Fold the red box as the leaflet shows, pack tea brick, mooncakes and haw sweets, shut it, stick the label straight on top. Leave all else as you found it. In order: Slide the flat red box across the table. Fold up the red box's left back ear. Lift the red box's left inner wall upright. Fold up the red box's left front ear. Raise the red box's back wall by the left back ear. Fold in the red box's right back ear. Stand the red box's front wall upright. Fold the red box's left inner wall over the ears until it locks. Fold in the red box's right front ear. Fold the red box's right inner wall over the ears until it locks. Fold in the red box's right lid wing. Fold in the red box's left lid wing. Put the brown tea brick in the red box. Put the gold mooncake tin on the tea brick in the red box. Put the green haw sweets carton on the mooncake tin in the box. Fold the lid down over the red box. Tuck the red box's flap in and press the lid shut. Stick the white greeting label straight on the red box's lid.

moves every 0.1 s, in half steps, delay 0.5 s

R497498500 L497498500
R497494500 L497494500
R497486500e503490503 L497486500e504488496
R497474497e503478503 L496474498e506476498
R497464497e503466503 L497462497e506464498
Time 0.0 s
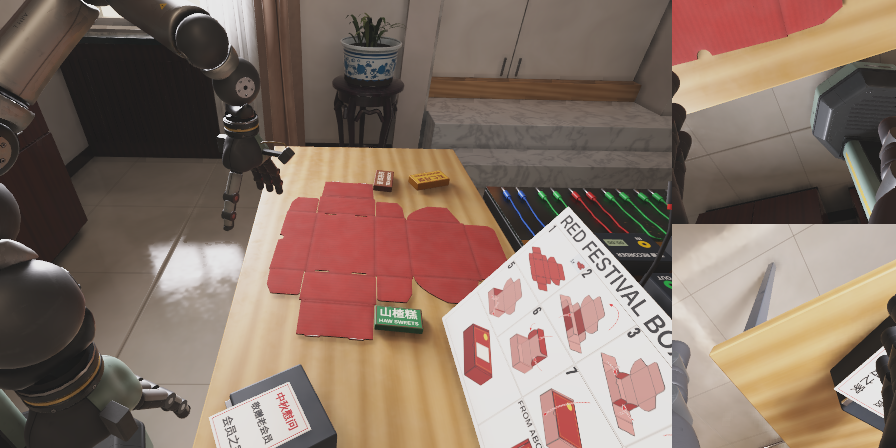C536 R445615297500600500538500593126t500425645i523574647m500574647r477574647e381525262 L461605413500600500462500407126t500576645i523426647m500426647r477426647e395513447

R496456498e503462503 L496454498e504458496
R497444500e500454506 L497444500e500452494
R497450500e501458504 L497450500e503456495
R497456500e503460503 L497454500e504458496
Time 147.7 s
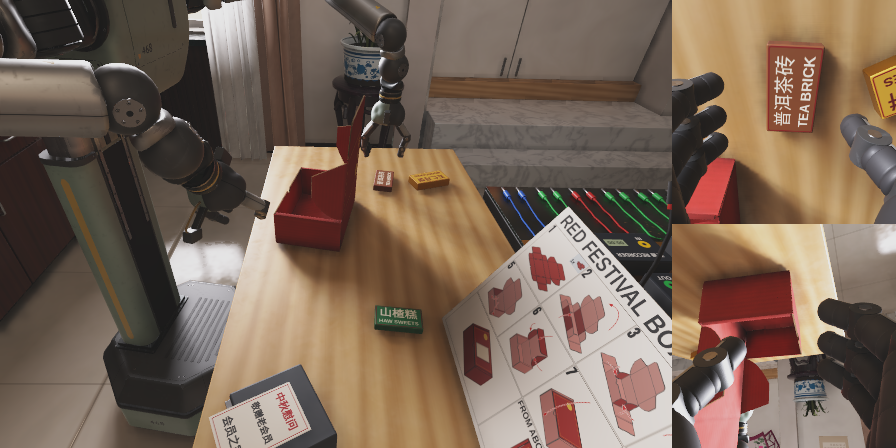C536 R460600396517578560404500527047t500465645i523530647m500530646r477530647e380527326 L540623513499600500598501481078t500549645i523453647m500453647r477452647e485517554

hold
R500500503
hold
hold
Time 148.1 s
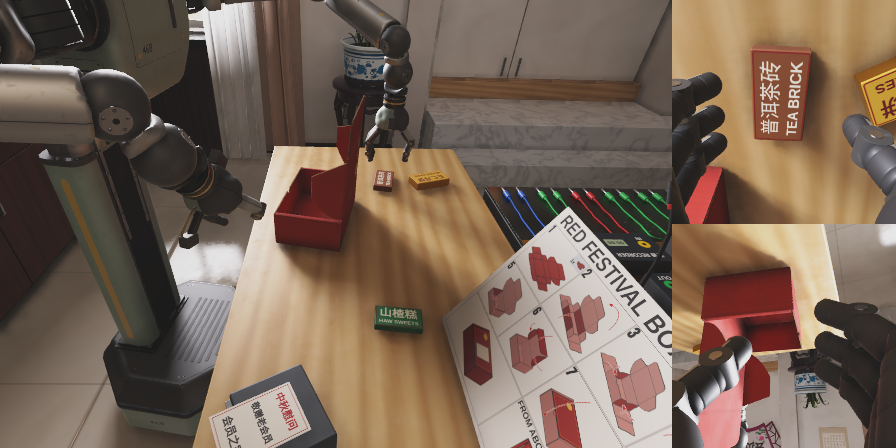C536 R459600395518577562404500527042t500469645i523528647m500529646r477528647e377527326 L541625514500600500598500481080t500550645i523452647m500452647r477452647e486520551

hold
L496532490500498500500t500499500i500501500m500501500r500501500
L494564478500496500500t500497500i500502500m500502500
L494564481t500497500i500501500m500501500r500500499
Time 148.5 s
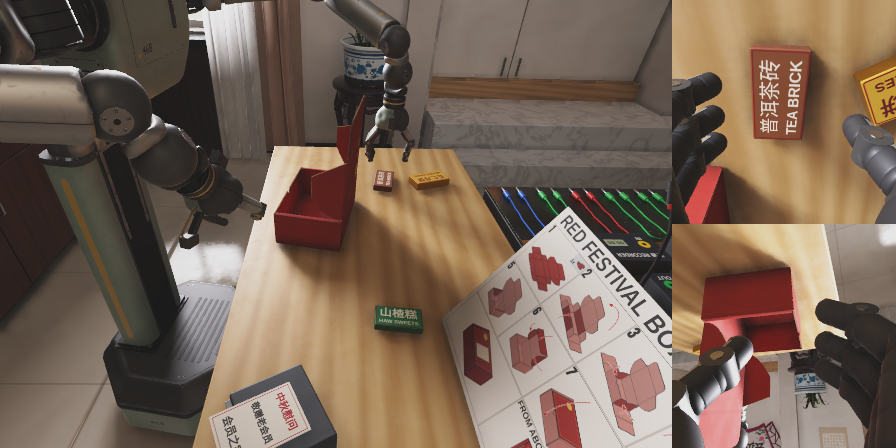C536 R459600395518577562404500527041t500469645i523529647m500529646r477528647e377527326 L541625513500600500598500481080t500550645i523452647m500452647r477452647e486520551

L496546493499498499500t500494500i500502500m500502500r500502500
L497538500t500498500i500503500m500503500r500502500
R498498504 L497534503t500501500i500501500m500501500r500501500
L499520501t500497500i500503500m500503500r500503500
Lt500499500i500502500m500502500
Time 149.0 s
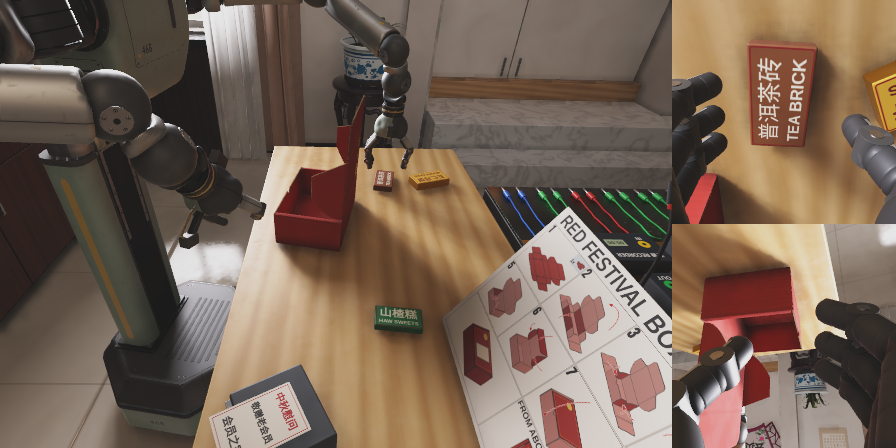C536 R459600395518577562404500527041t500469645i523529647m500529646r477528647e377527326 L541632511500600500598500482079t500549645i523452647m500452647r477452647e487524548

Lt500498500
L497498503t500494500i500505500m500505500r500504500
Lt500491500i500506500m500506500r500506500
Lt500499500i500501500m500501500r500501500
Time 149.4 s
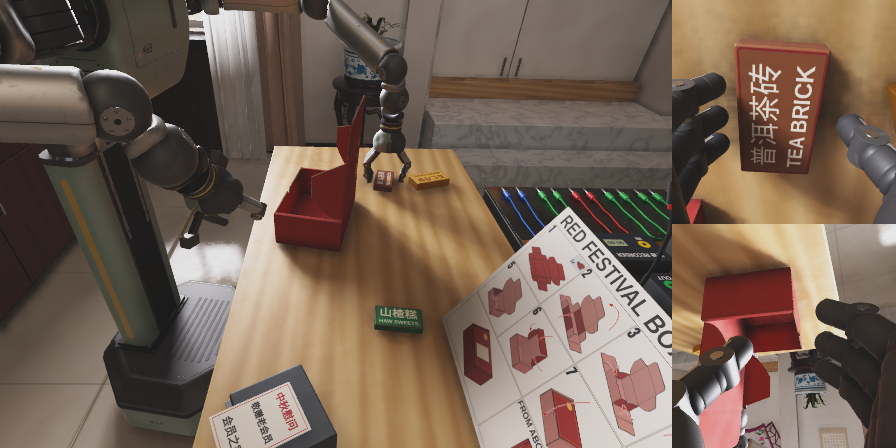C536 R459600395518577562404500527041t500469645i523529647m500529646r477528647e377527326 L541641510500600500599500483073t500546645i523455647m500455647r477454647e487530546

Lt500499500i500502500m500502500r500503500
Lt500497500i500505500m500505500r500505500
Lt500495500i500505500m500505500
Li500505500m500505500r500505500
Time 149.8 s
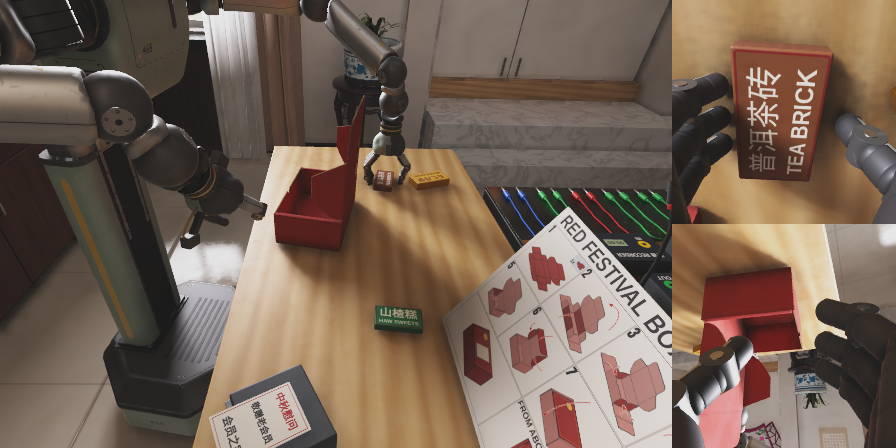C536 R460600395518577562404500527041t500469645i523529647m500529646r477528647e377527326 L541642510501600500599499483069t500544645i523457647m500457647r477457647e487531546

Lt500495500i500505500m500505500r500505500
Lt500495500i500505500m500505500r500505500
Lt500499500i500505500m500505500r500505500
Lt500498500i500501500m500501500r500501500
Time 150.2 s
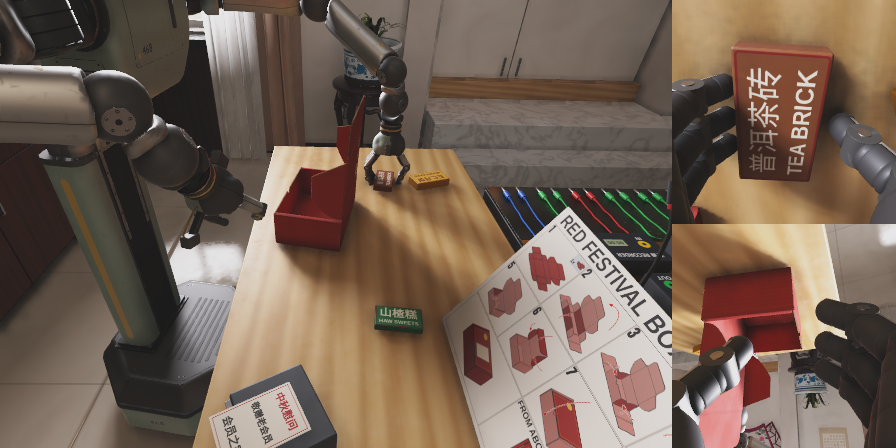C536 R460600395518577562404500527041t500469645i523529647m500529646r477528647e377527326 L541642510501600500599499483059t500539645i523462647m500462647r477462647e487531546

Lt500493499i500502500m500502500r500502500
Lt500489498i500503499m500503499r500503499
Lt500488498i500504499m500504499r500504499
Li500506499m500506499r500506499
hold
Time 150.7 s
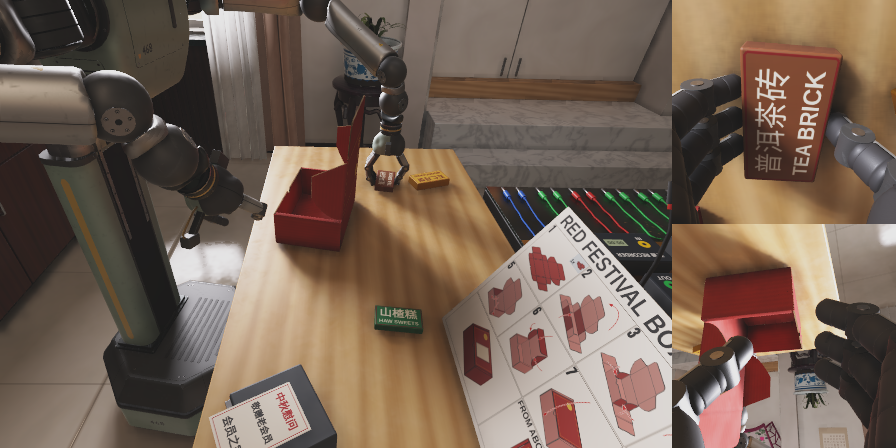C536 R460600395518577562404500527041t500469645i523529647m500529646r477528647e377527326 L541642510501600500599499483052t500536645i523466647m500466647r477466647e487531546

hold
hold
hold
L497496505
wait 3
L499468501
L496436501
L490414504500500500500
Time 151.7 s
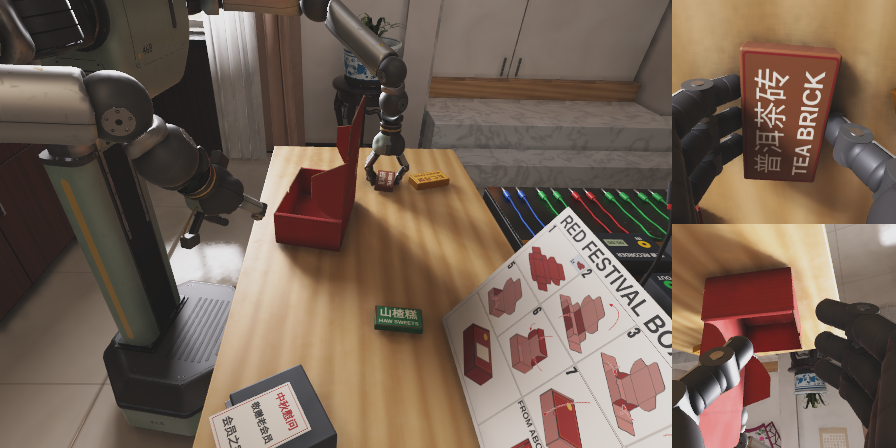C536 R460600395518577562404500527041t500469645i523529647m500529646r477528647e377527326 L541642510500600500599499483050t500535645i523466647m500466647r477466647e487531546

L480404507
L477398507
L470404508e484438530
L441440515
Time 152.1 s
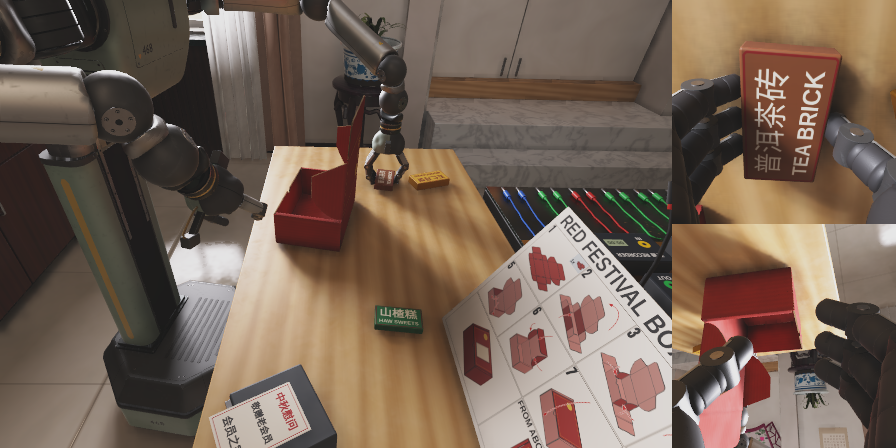C536 R460600395518577562404500527041t500469645i523529647m500529646r477528647e377527326 L540640510500600500599500483050t500535645i523466647m500466647r477466647e487529547

L411476520
L398496524
L398496524
L395496523
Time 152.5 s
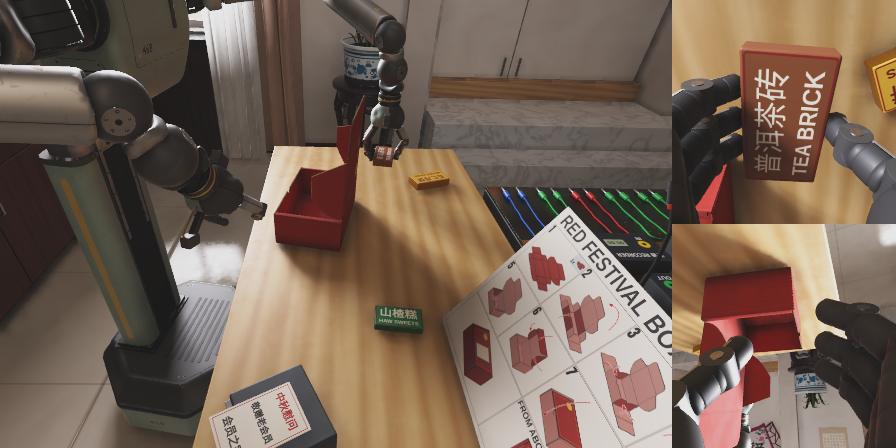C536 R460600395518577562404500527041t500469645i523529647m500529646r477528647e377527326 L537620511501600500599499483050t500535645i523466647m500466647r477466647e485517555

L395496521e466496552
L395496521e466496546
L400496517500502503500e471502539
L421498490e494502508
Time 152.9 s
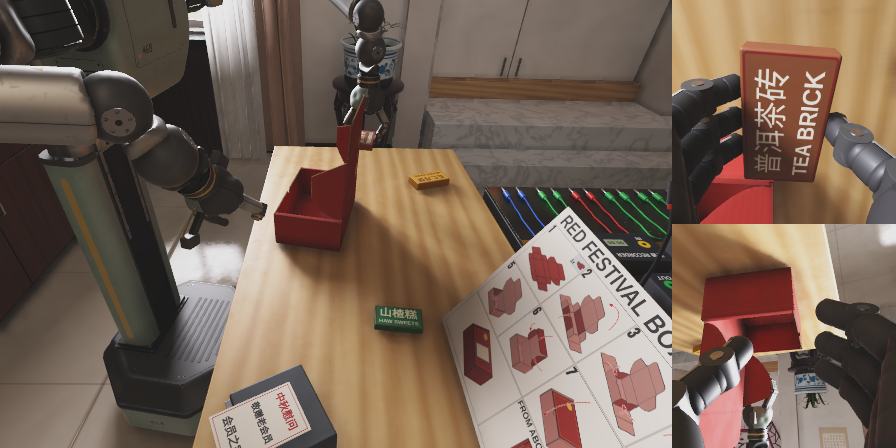C536 R460600395518577562404500527041t500469645i523529647m500529646r477528647e377527326 L521612515501600500599499483050t500535645i523466647m500466647r477466647e479511568

L445500456e521498473
L469502423e546496435
Ri500499500 L483502403e556494410
L487502394500500500500
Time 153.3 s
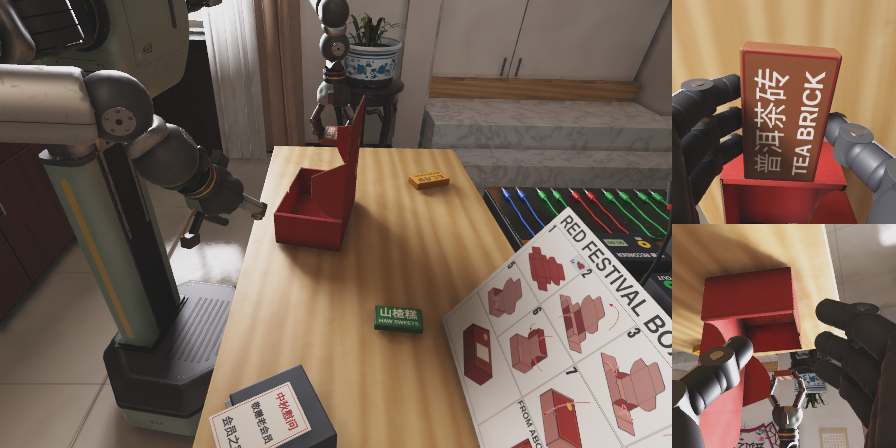C536 R460600395518577562404500527041t500469645i523529647m500529646r477528647e377527326 L498611519501600500599499483050t500535645i523466647m500466647r477466647e471510581

R497498500 L488502396
L492504398
L503506401
L517512405
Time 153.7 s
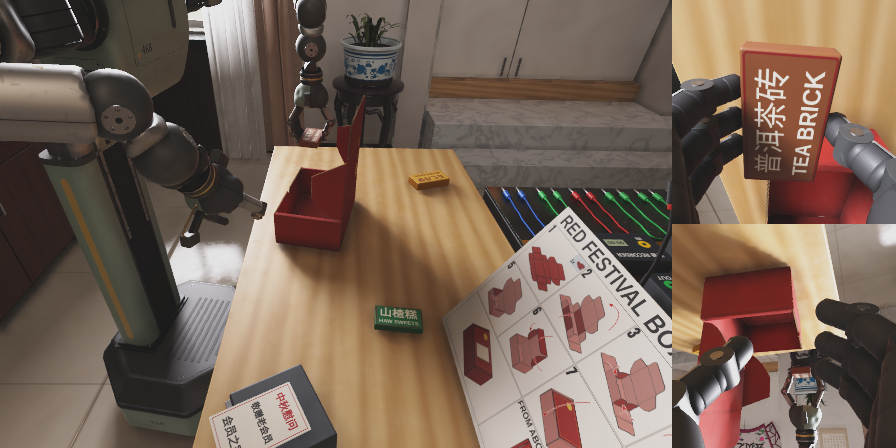C536 R460600396518577562404500527041t500469645i523529647m500529646r477528647e377527326 L485611511500600500598500482050t500535645i523466647m500466647r477466647e474510577

L530516404e519512403
L531528417
L528542432
L523568456
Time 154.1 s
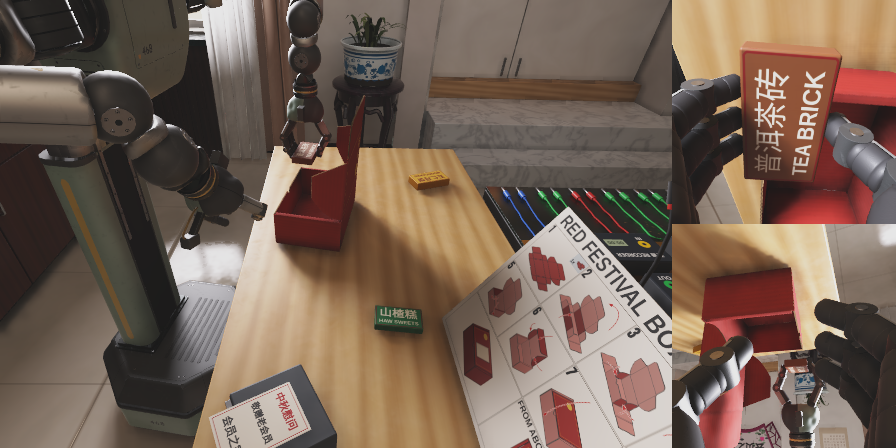C536 R460600395518577562404500527041t500469645i523528647m500529646r477528647e377528326 L483613488500600500598500482050t500535645i523466647m500466647r477466647e484511554

L517586477
L509578492
L504560499
L499548501
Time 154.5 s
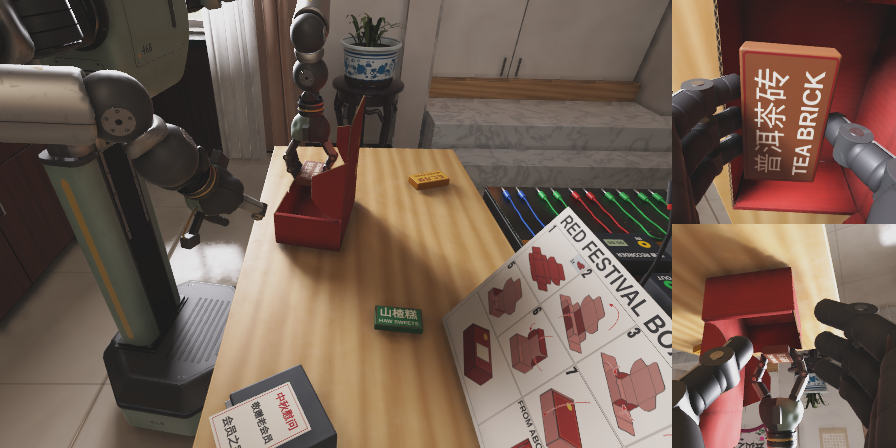C536 R460600395518577562404500527041t500469645i523528647m500529646r477528647e377527326 L489617467500600500598500482050t500535645i523466647m500466647r477466647e488514533

L499538501
L497522503
hold
hold
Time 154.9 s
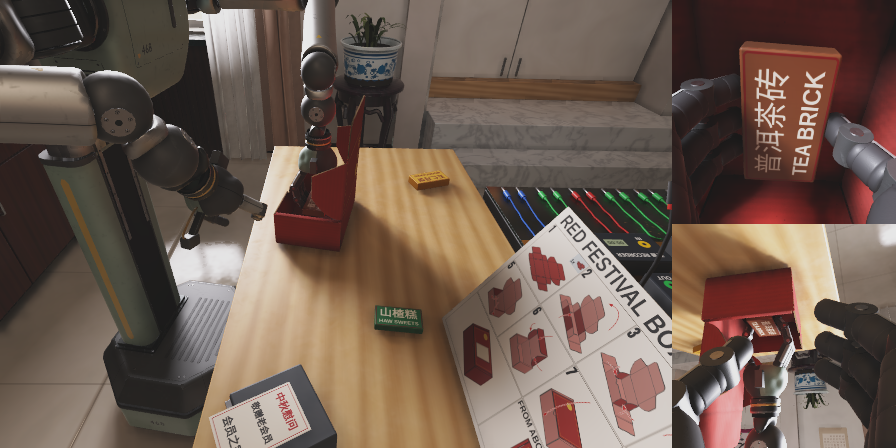C536 R460600395518577562404500527041t500469645i523528647m500529646r477528647e377527326 L493633460500600500598500482050t500535645i523467647m500466647r477466647e489526524

L498502504t500492498i500504499m500504499r500504499
Lt500497500i500501500m500501500r500501500
Lt500501500i500499500m500499500r500499500
hold
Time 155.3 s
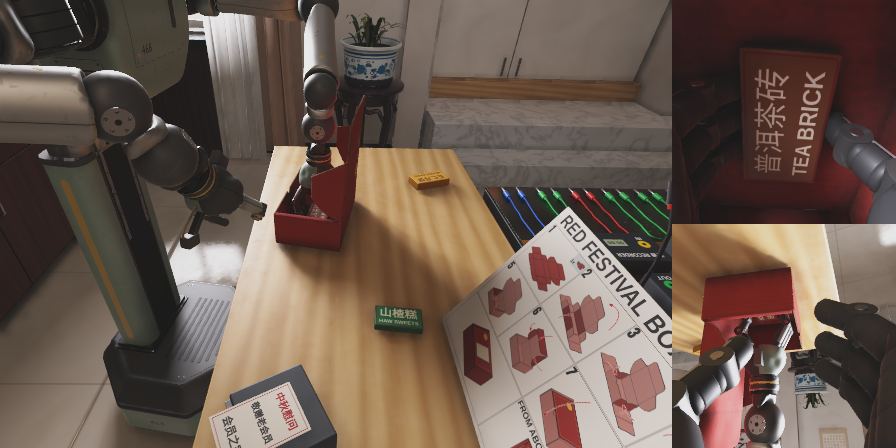C536 R460600395518577562404500527041t500469645i523528647m500529646r477528647e377527326 L493642460500600500598500482050t500535645i523467647m500467647r477467647e489531522

Lt500501500i500499500m500499500r500499500
Lt500501500i500498500m500498500r500498500
L497502503t500503500i500496500m500496500r500496500
Lt500507500i500492500m500492500r500492500
Lt500508500i500491500m500491500r500491500
Lt500507499i500492500m500492500r500492500
Lt500503500i500494500m500494500r500494500
Lt500499500
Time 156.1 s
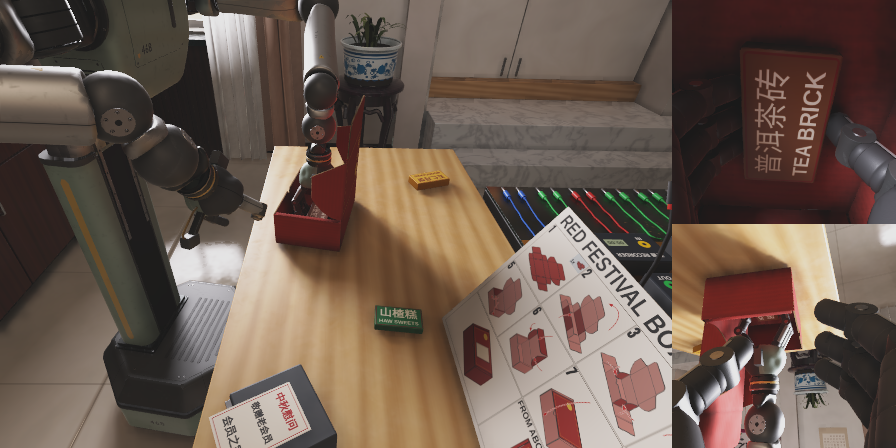C536 R460600395518577562404500527041t500469645i523528647m500529646r477528647e377527326 L493642460500600500598500482053t500537645i523465646m500465646r477465646e489531522

L497494503
L496460504i500498501m500498501e503472503
L495422507i500502500m500502500r500502500e502444514
L491400514i500504500m500504500r500503500
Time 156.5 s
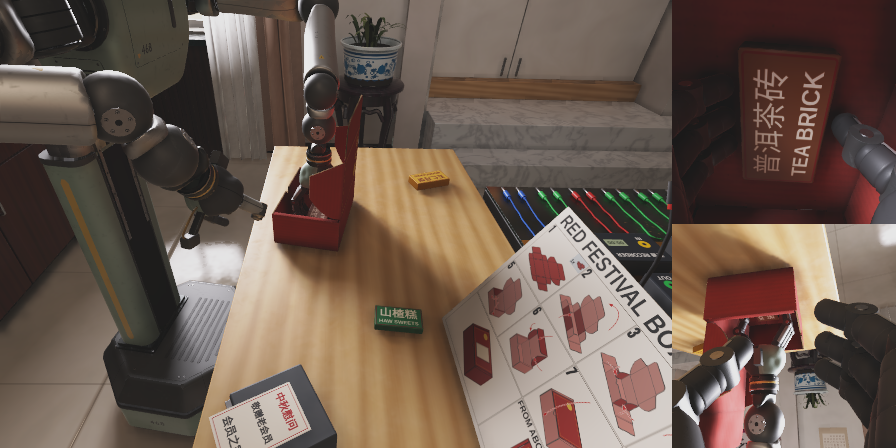C536 R460600395518577562404500527041t500469645i523528647m500529646r477528647e377527326 L493642460500600500598500482066t500543645i523459646m500459646r477459646e489531522

L485398522r500504500
L477420544
L470442566
L464464586
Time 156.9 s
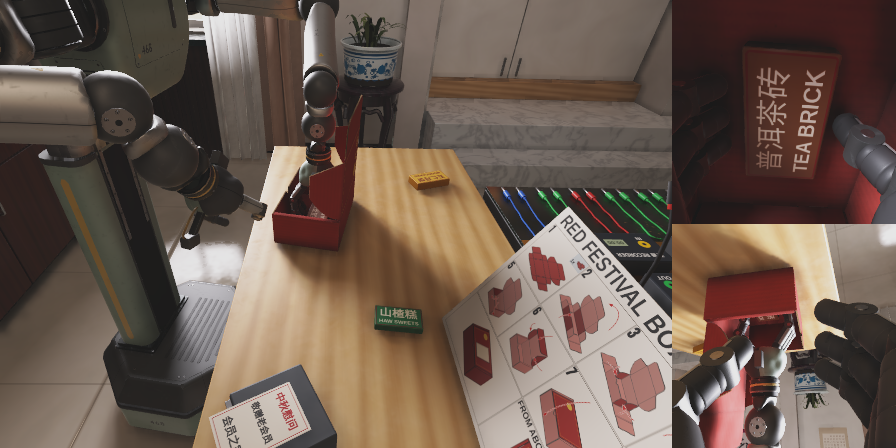C536 R460600395518577562404500527041t500469645i523528647m500529646r477528647e377527326 L493639460500600500598500482070t500543645i523455646m500455646r477455646e489529523

L464476598
L477484603e476480593
L491490604
L500492609
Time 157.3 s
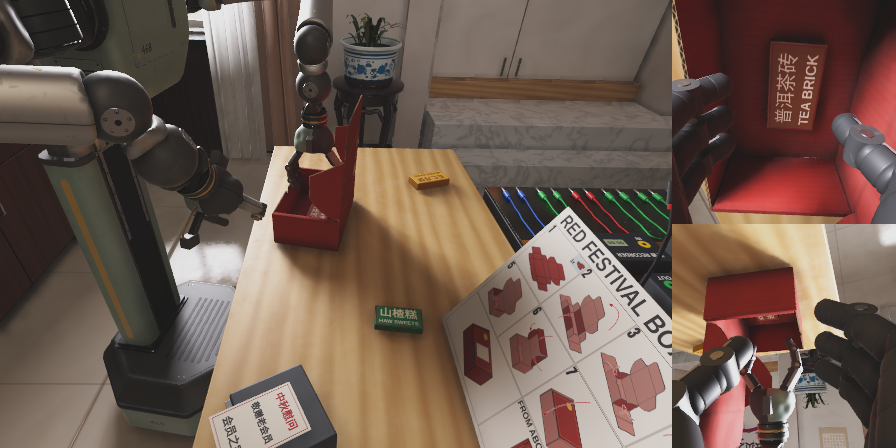C536 R460600395518577562404500527041t500469645i523528647m500529646r477528647e377527326 L490618465501600500598499482066t500542645i523458646m500458646r477458646e489516532

L506496609
L510496611
L513496606500502500500t500501500r500499500
L528496592501508499500e451500568
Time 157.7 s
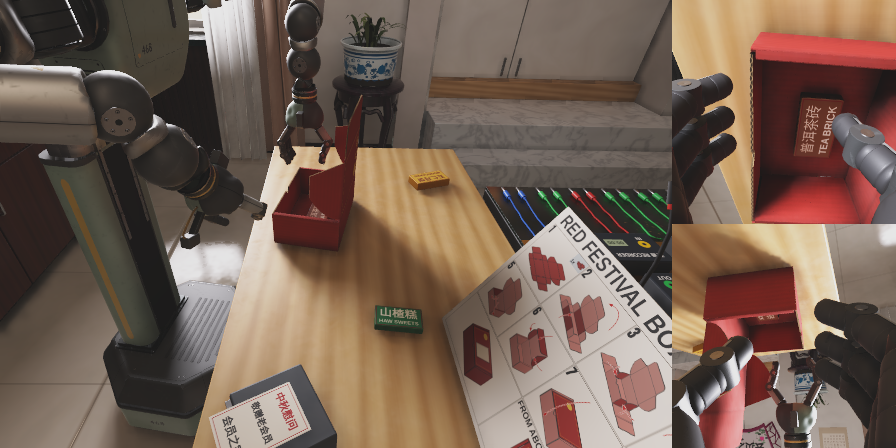C536 R460600395518577562404500527041t500469645i523528647m500529646r477528647e377527326 L483613485501600500598499482066t500542645i523459646m500459646r477459646e485511552

L547498574503516500500t500502500i500499500m500499500r500498500e468498542
L569500554501526501500i500498500m500498500e486500518
L583502539500534500500e502496496
L587500532501538499500t500502500i500498500m500498500r500498500
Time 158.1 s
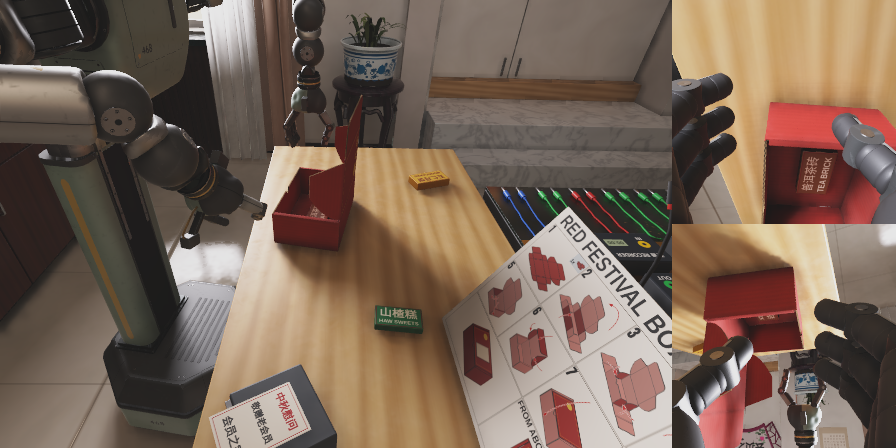C536 R460600395518577562404500527041t500469645i523528647m500529646r477528647e377527326 L485612508500600499598500482066t500542645i523459646m500459646r477459646e475511575

L589500531501538499500r500499500
L586500531499538499500t500503500i500498500m500498500r500498500
L587500532499538499500t500502500
L589500534501538499500t500503500i500497500m500497500r500497500
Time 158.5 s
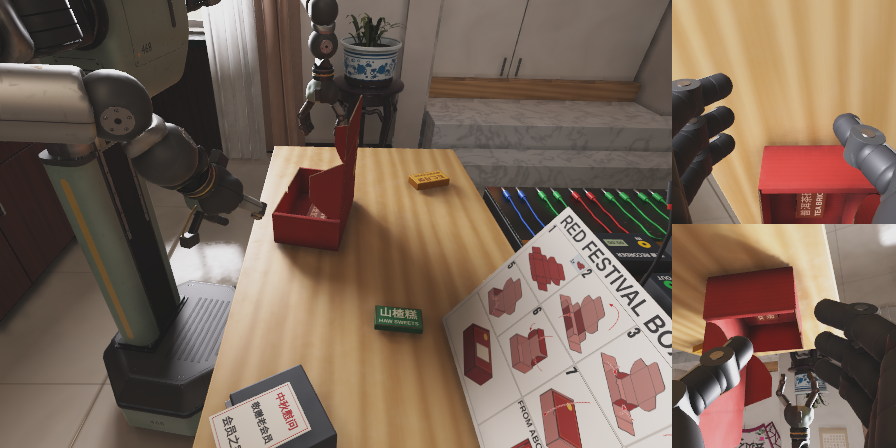C536 R459600395518577562404500527041t500469645i523528647m500529646r477528647e377527326 L495611525500600500595500470067t500544645i523458646m500458646r477458646e467511586

L586500531501538499500t500501500i500499500m500499500r500499500
L586500531500538497500t500503500i500497500m500497500r500497500
L589500534500538497500t500502500i500499500m500499500r500499500
L587500532500538500500t500504500i500497500m500497500r500497500
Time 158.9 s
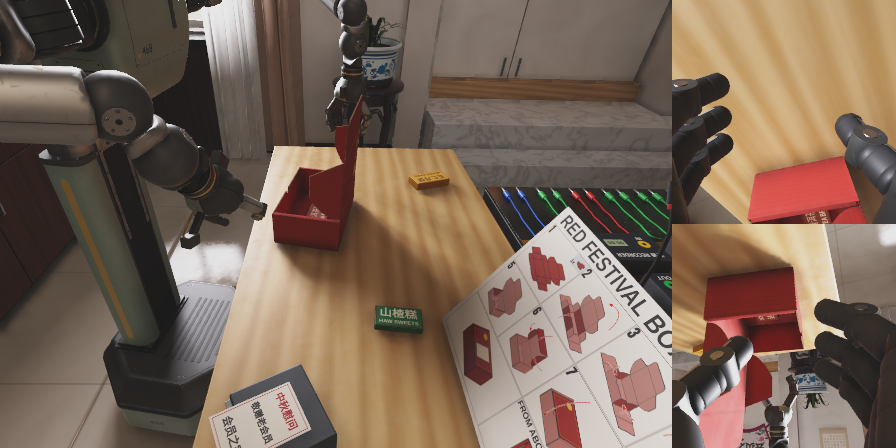C536 R460600395518577562404500527041t500469645i523528647m500529646r477528647e377528326 L515612532500600499583500445071t500545645i523456646m500456646r477456646e470510582

L582500529500534500500e537526433
L548498519500520497500t500502500e522526459
L515498508
Li500499500m500499500r500499500
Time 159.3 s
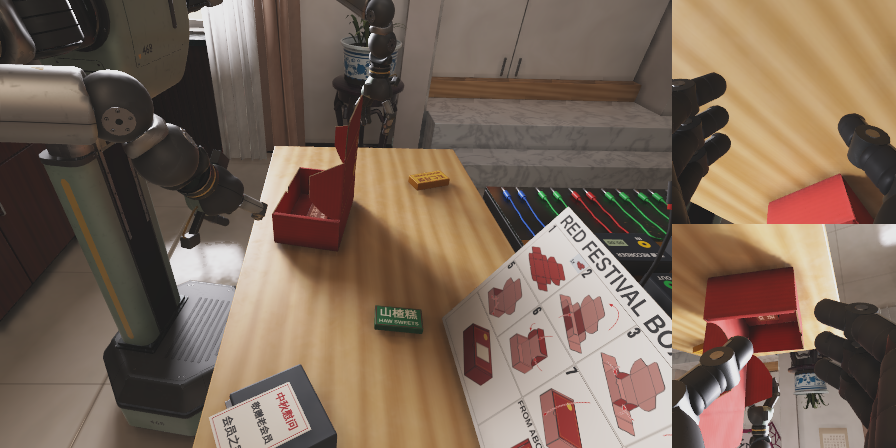C536 R460600395518577562404500527041t500469645i523528647m500529646r477528647e377528326 L534612539500600500564500423074t500547645i523454646m500454646r477455646e476511573

hold
hold
hold
hold
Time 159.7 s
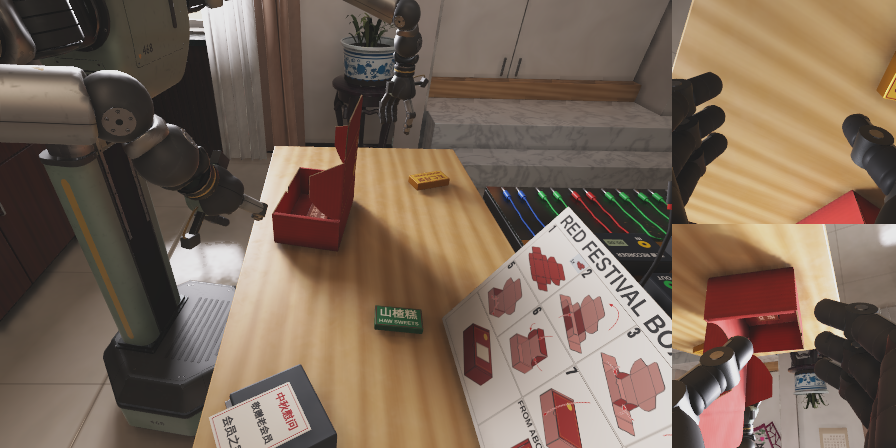C536 R460600395518577562404500527041t500469645i523528647m500529646r477528647e377527326 L551612544500600499545500411080t500550645i523452647m500452647r477452646e482515561

L497500500
hold
hold
hold
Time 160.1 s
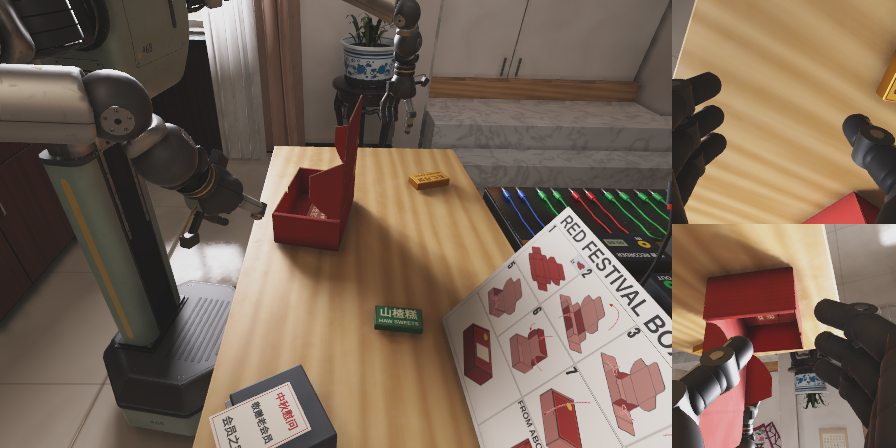C536 R459600395518577562404500527041t500469645i523528647m500529646r477528647e377527326 L551612544501600500545499410080t500550645i523451647m500452647r477452646e482515562

B504498497
B514493487
B527485474
R505504493501500501500 L505502493501502501500 B535480466
B537479465
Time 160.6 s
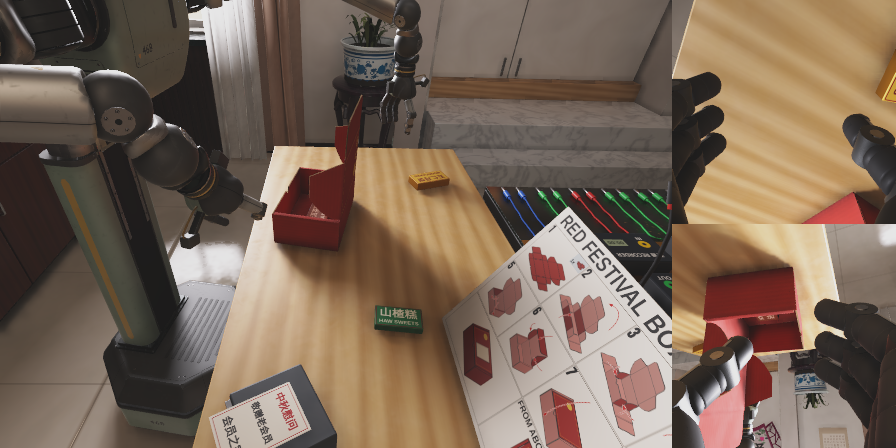C536 R460600395518577562404500527041t500469645i523528647m500529646r477528647e377527326 L551612544501600500545499411081t500550645i523451647m500451647r477451646e482515562

B529484472
B516491483
hold
L486492515
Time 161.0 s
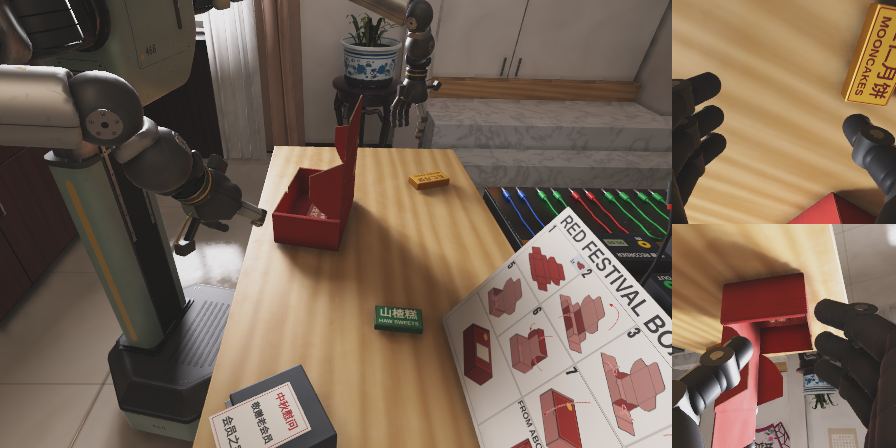C536 R462599387521577560405501532041t500469645i523528647m500529646r477528647e377527322 L561612531501600499540499408081t500550645i523451647m500451647r477451646e491515553

hold
hold
hold
hold
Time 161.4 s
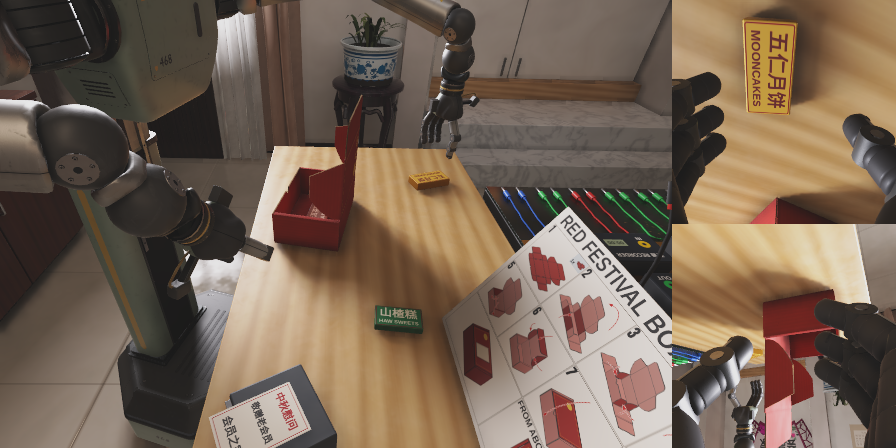C536 R467601371525576560408499539041t500469645i523528647m500529646r477528647e375527314 L576613507500600501532501405081t500550645i523451647m500451647r477451646e509514534

hold
hold
hold
L500504503
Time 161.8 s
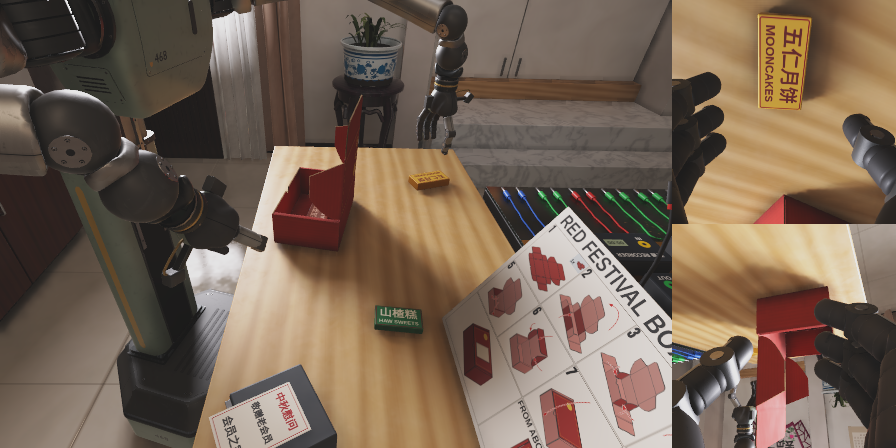C536 R465600374525577559408500539041t500469645i523528647m500529646r477528647e375527314 L574612510500600499533499406081t500550645i523451647m500451647r477451646e508515535

L505524503
L509546508
L511556512e510548478
L509552513e508550479
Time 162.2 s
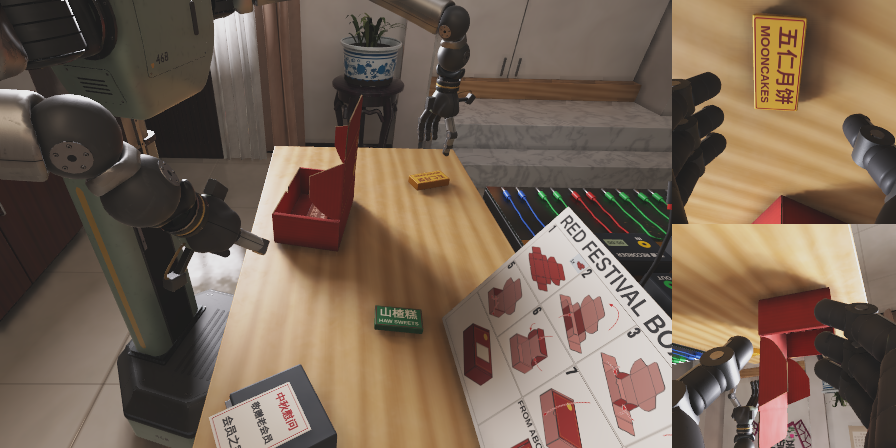C536 R465600373525577559408500539041t500469645i523528647m500529646r477528647e375527314 L574612509500600500533500405081t500550645i523451647m500451647r477451646e508515535

L504532510e505534485
hold
L499496499
hold
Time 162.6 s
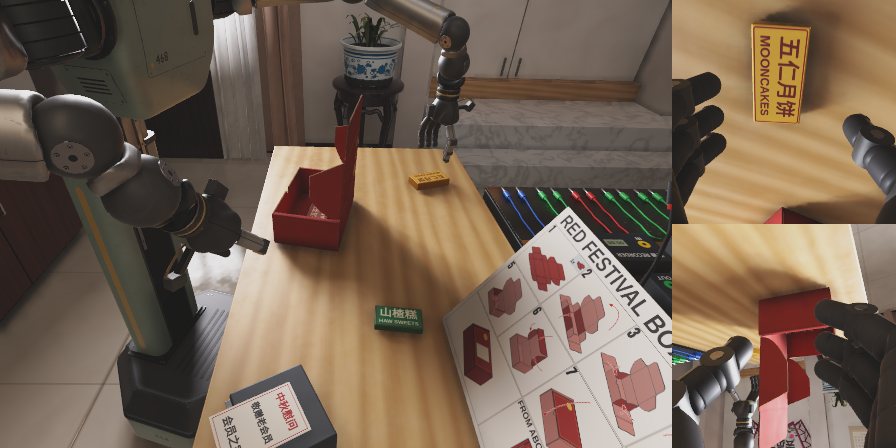C536 R465600373525577559408500539041t500469645i523528647m500529646r477528647e375527314 L576619510500600500533500405081t500550645i523451647m500451647r477451646e509518533

hold
hold
L486532499500498500500i500501500m500501500r500501500
L478564496t500498500i500502500m500502500r500502500
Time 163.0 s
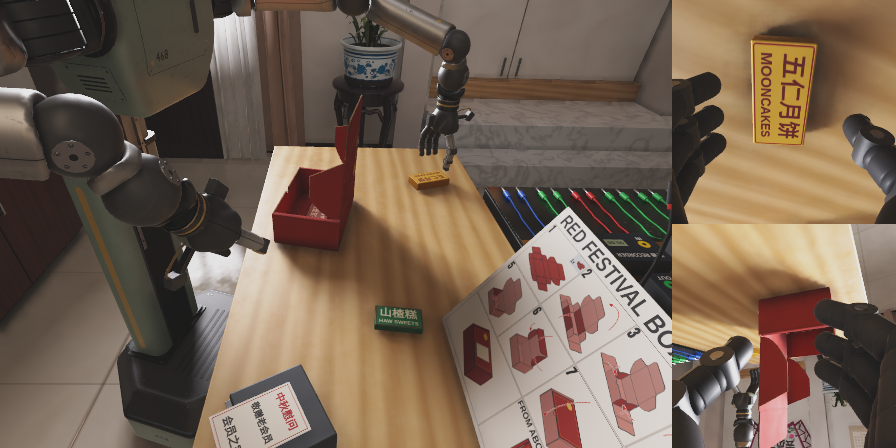C536 R465600373525577559408500539041t500469645i523528647m500529646r477528647e375527314 L577625512500600500533500405081t500550645i523451647m500451647r477451646e510525531

L480566496t500497500
L490548498t500494500i500503500m500503500r500503500
L496536501t500498500i500503500m500503500r500503500
L496532501t500501500i500501500m500501500r500501500
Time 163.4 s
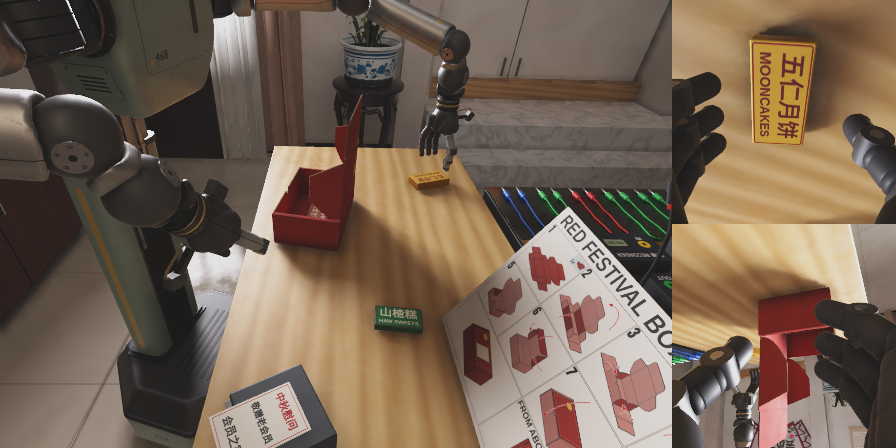C536 R465600373525577559408500539041t500469645i523528647m500529646r477528647e375527314 L577626511500600500533500406081t500550645i523451647m500451647r477451646e510525531

L497520500t500497500i500503500m500503500r500503500
Lt500499500i500501500m500501500r500501500
Lt500498500i500502500m500502500r500502500
Lt500494500i500504500m500504500r500504500
